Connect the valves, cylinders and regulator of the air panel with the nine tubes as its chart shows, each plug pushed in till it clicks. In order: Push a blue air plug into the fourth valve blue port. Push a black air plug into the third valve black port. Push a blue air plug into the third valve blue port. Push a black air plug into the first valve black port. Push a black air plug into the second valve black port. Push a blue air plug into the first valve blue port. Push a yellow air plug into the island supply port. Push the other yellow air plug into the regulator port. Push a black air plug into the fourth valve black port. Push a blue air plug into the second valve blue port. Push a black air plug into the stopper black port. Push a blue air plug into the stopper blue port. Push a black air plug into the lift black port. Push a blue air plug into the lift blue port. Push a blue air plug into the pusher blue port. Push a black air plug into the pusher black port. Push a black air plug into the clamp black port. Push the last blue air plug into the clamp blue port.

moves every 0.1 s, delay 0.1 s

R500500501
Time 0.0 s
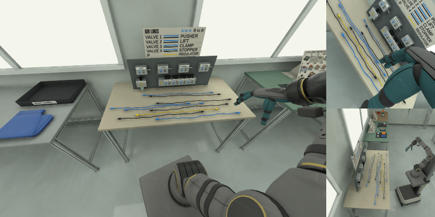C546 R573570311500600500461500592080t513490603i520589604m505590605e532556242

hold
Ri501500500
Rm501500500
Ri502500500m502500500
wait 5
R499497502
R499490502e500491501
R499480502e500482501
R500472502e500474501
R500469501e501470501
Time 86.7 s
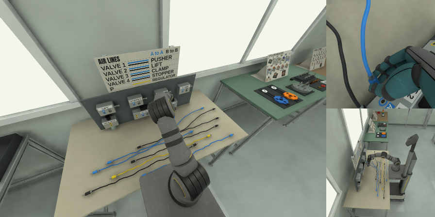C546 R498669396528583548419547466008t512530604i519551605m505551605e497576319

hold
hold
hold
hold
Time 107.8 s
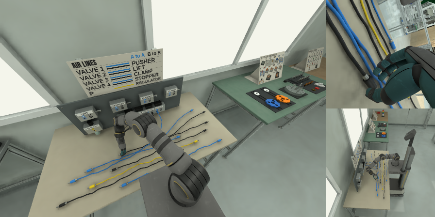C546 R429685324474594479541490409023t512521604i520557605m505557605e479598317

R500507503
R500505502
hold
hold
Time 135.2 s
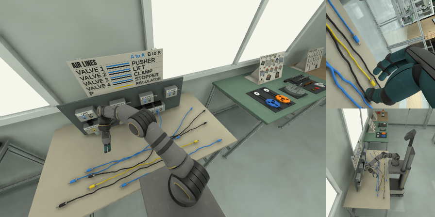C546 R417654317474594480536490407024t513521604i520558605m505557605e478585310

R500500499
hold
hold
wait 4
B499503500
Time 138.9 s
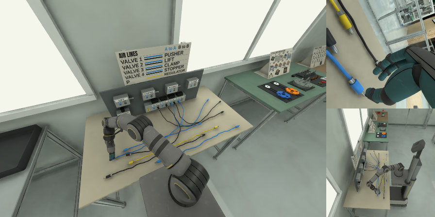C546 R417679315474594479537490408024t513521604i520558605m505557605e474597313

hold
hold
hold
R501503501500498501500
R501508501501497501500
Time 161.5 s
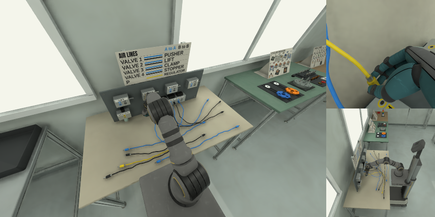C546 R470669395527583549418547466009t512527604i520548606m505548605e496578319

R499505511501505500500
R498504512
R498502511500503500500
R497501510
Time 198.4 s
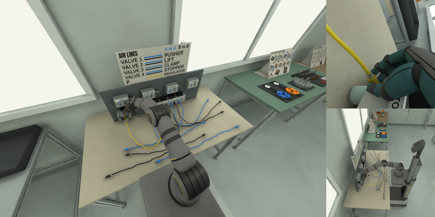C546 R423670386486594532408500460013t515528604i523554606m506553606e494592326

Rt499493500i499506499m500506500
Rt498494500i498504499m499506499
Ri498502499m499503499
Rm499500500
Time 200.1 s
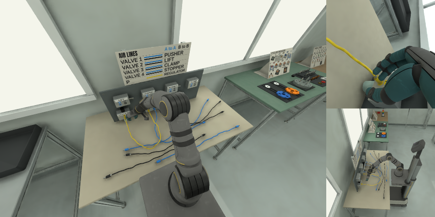C546 R452657373492593536401498485023t513522604i521557605m505557605e513563312

R580501489499521501500e530477473
R580501490499521501500
R580501490500521501500
R580500490500521501500
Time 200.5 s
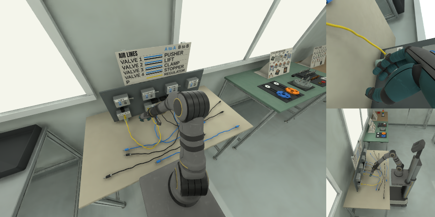C546 R476657370499593536400496506023t513522604i521557605m505557605e522556304

R579500490500520501500
R579500490499520501500
R579501491499521501500
R579501491499521501500
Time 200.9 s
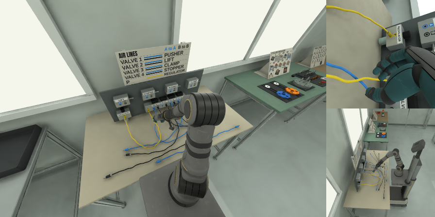C546 R500657367505593536404495528023t513522604i521557605m505557605e527553296

R579500490499521501500
R579500490500521501500
R579500490500521501500
R579500491500521501500
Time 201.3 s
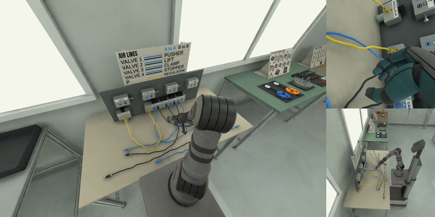C546 R521657364510594534411493545023t513522604i521557605m505557605e530552293

R579500491499521501500
R579500491499521501500
R579500491499521501500
R577502491500520501500
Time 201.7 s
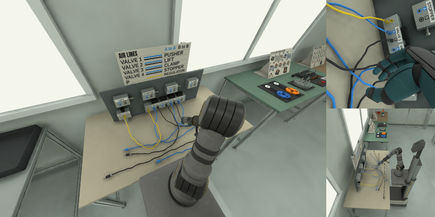C546 R545657361516594531423492564023t513522604i521557605m505557605e535553292

R575504491500520501500
R565516492500521501500
R551532494500521501500
R534542496500518501500
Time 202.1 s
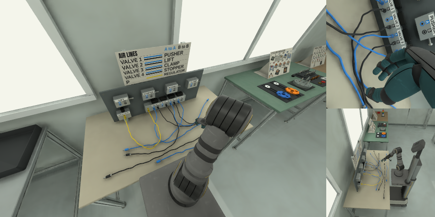C546 R568660358520594527439491578023t513522604i521557605m505557605e542556296

R519543498499514501500e520522527
R509538498499509501500e498524541
R504533500500507500500e481526551
R503527501e473528552
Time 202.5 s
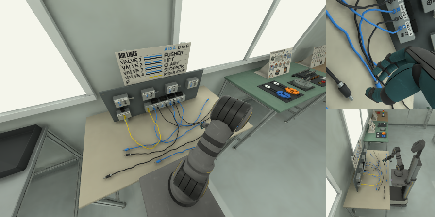C546 R574672357522595523451490587023t513522604i521557605m505557605e545563307

R503522502e476525542
R502515501500501498500e483520528
R501509500
hold
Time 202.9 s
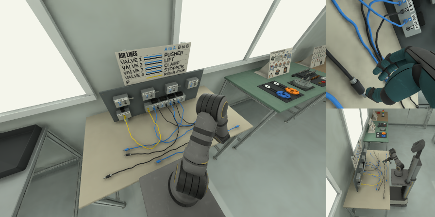C546 R575679357523595523454491588023t513522604i521557605m505557605e539570317

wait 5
R499500501
hold
hold
hold
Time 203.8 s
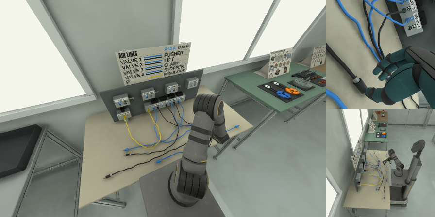C546 R575680357524594522454491588023t513522604i521557605m505557605e538570318

R499500500
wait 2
R500504500e496505506
R500508499500501500500e493512512
R500514498e490519519
R500517499501501500500e489524522
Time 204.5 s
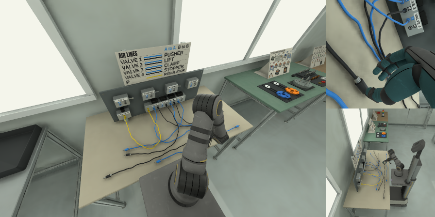C546 R575681357524595522454491588023t513522604i521557605m505557605e537573321

R500517499e491523520
R500515500e493519515
hold
hold
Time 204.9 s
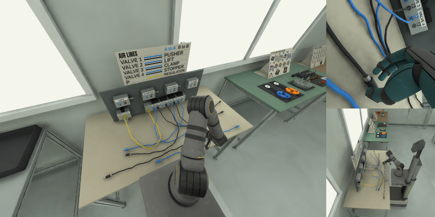C546 R575687356524594523454490588023t513522604i521557605m505557605e535579326

hold
hold
Rt500502500i499498500m500497500
Rt500504500i499496500m500495500
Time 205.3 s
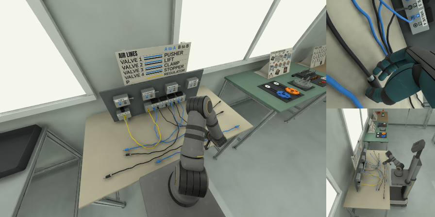C546 R575687356524594523454490588022t513522604i520557605m505557605e535579326

Rm500495500
Rt500504500i500496500m500495500
Rt500503500i500496500m500495500
Rt500503500i500496500m500495500
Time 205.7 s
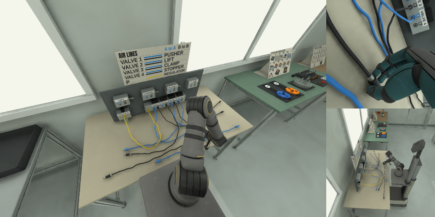C546 R575687356524594523454490588012t513526604i520552605m505550606e535579326

Rt500499500i500496500m500500499
Rt500501500i500501500m500499499
Rt501509498i500498499m500495498
Rt502516495i499494498m500492497
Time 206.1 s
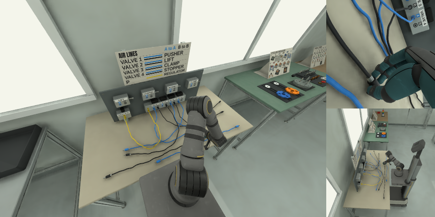C546 R575687356524594523454490588012t513526605i520551605m505550605e535579326

Rt502520492i499491497m499490496
R500496500
R500489500t502519493i498491497m499490496
R499476501500498500500t502518493
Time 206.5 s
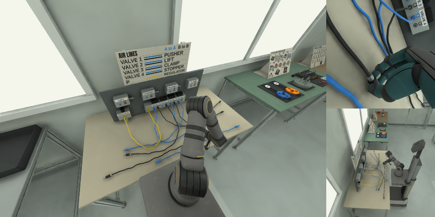C546 R575685356524594523454490588009t513528604i520550605m505549605e534579326

R499464503500495499500i498490496m500490495
R498454505500489499500
R497449508499483498500
R496446510499478498500
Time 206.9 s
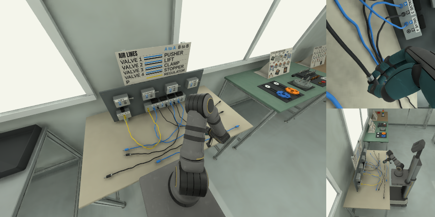C546 R574674357523594525447491584008t513528604i520550605m505548605e532570320

R495447514499474498500
R493456521499473498500
R490467529499472498500
R486480539499472497500
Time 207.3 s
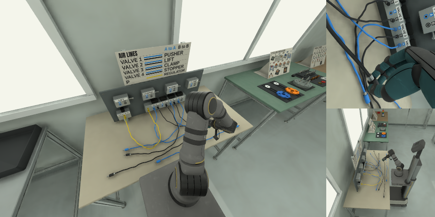C546 R572660363518594530426493567008t513528604i520550605m505548605e530565315

R482490547499472497500e498519519
R481496552499472497500
R480499554499472498500
R479500555499472498500
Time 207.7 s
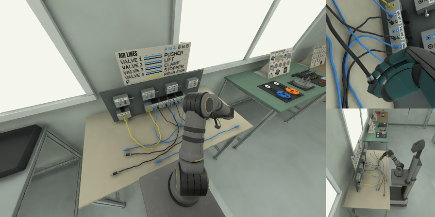C546 R566657380510594533408497539008t513528604i520550605m505548605e530571321

R479500554500472498500
R479500554500472498500
R480500552500473498500
R483500544500478498500
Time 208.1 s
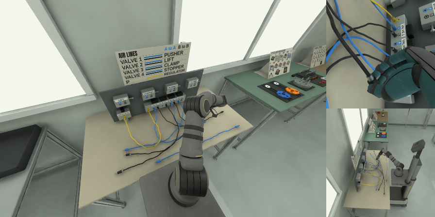C546 R561657394503594534401499514008t513528604i520550605m505548605e533583328

R487500533500483498500
R492500520501489499500
R495499511
R498499504501498500500t500519493i499491497m500491496
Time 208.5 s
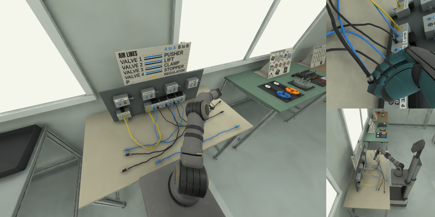C546 R557657403499594534400500498008t513528604i520550605m505548605e537591331

hold
hold
hold
hold
